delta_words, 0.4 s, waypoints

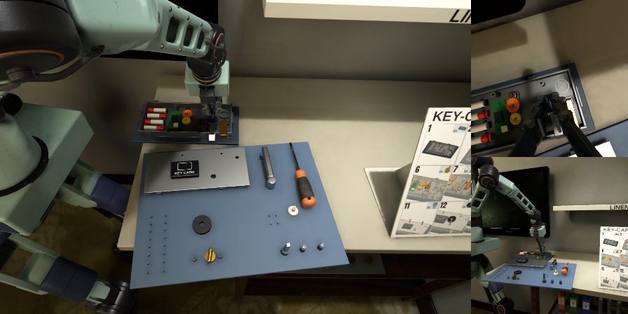R -47 545 564, 2 94 34, 100 -1 -2, 11. Base. Camera 613, 2 81 59, 100 -3 0

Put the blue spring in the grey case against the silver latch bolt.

R down 12 near 1 tipaway 1 close 2
